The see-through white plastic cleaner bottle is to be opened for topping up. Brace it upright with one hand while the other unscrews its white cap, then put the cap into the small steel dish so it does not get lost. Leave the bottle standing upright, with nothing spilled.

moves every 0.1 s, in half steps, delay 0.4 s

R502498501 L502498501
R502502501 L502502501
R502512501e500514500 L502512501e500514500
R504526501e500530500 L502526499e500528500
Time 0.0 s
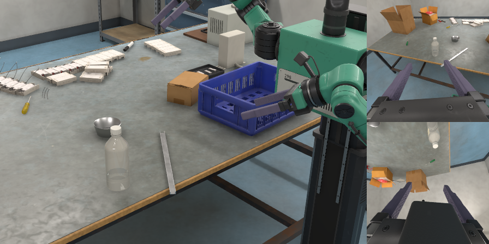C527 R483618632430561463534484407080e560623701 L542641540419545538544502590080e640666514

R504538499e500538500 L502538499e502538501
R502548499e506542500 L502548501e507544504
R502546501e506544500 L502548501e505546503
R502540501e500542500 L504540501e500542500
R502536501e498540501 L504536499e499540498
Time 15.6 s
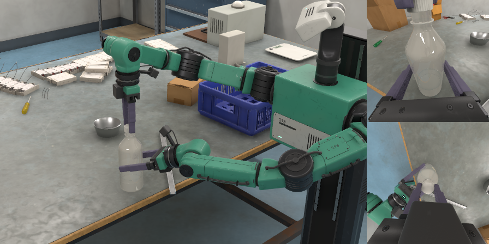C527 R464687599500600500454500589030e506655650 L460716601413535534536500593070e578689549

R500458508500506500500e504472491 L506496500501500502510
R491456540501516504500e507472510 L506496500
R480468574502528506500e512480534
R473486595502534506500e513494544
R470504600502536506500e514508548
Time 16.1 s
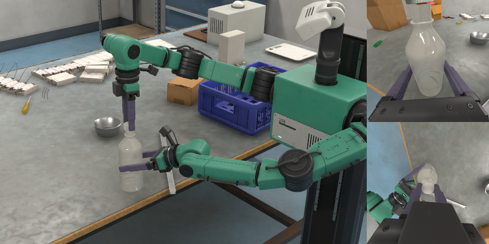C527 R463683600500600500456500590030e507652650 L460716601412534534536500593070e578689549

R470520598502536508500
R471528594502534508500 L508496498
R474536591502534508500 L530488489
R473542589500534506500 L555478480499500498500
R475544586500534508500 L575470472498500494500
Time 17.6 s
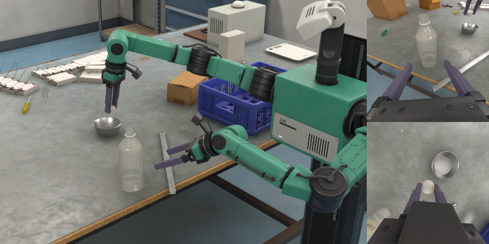C527 R438709675484599506552503585030e518662678 L488706590419549532536500593080e592687524

R491520527
R497508511
hold
hold
hold
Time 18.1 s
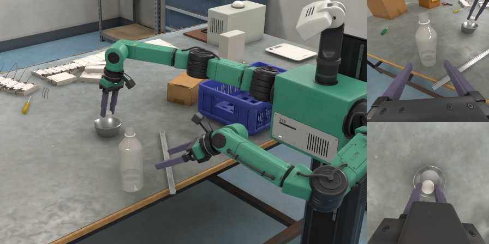C527 R434719688481598507565507576030e517664677 L488706590419550532536500593080e591687524

hold
R506496498
R507494496 L502498499
hold
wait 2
R502520499
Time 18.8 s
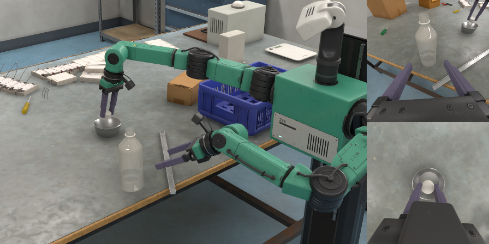C527 R434719688481598507565507576030e517664677 L488706590419550532536500593080e591687524

R502540499
R500548500
R500546500
R502534499
R504522499
R504514499
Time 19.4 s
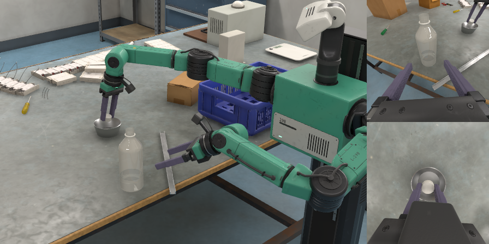C527 R433725688481598508565507576030e517665676 L488706590419550532536500593080e591687524

R502510499
R502504499
hold
hold
R504498499500500500510
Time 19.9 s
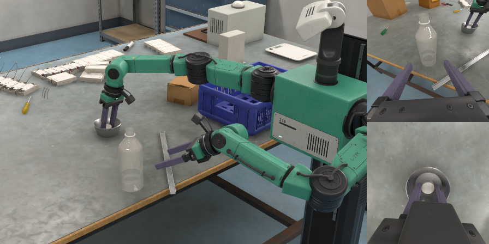C527 R433733688481598507565507576030e516667675 L488706590419549532536500593080e591687524

R504498499500500500508
hold
hold
R504482499
R506456498
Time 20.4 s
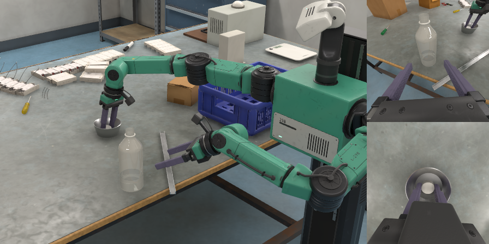C527 R433734688481598507565507576039e516667675 L488706590419550532536500593080e591687524

R508438500505502503500
R508432500515502508500
R508432498522504512506
R507434496525504516500 L502498499
R510436493528504517518
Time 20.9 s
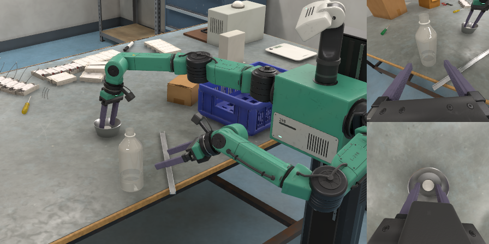C527 R433726688480598508565507576038e518665678 L488706590419549532536500593080e591687524

R515440487528504517500
R518444482527504515510
R518450482525504514500e506508507 Le499502502
R515462485520504511504
R511472488515502508500
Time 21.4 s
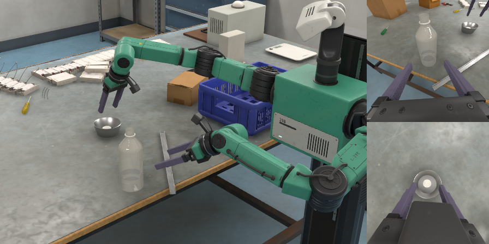C527 R436709686467589531567499574056e525665686 L488706590419550532536500593080e591687524

R509484493509502504500
R505492496
R504496499500500500500
hold
hold
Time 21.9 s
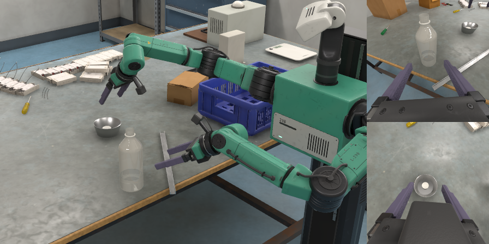C527 R439700683459579546570494572070e527666687 L488706590419550532536500593080e591687524

hold
hold
R502500499
hold
R502498501
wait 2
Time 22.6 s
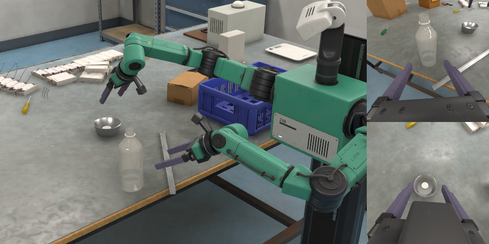C527 R439700683459579546570494572070e527666687 L488706590419550532536500593080e591687524

hold
hold
hold
hold
hold
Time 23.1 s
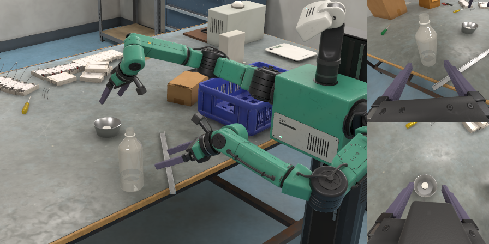C527 R439700683459579546570494572070e527666687 L488706590419550532536500593080e591687524

hold
hold
hold
hold
hold
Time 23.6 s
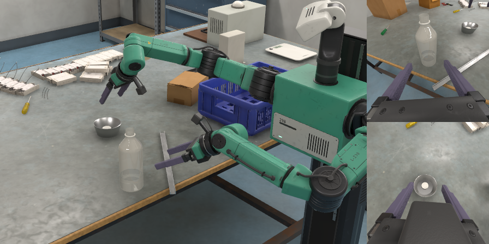C527 R439700683459579546570494572070e527666687 L488706590419550532536500593080e591687524

done
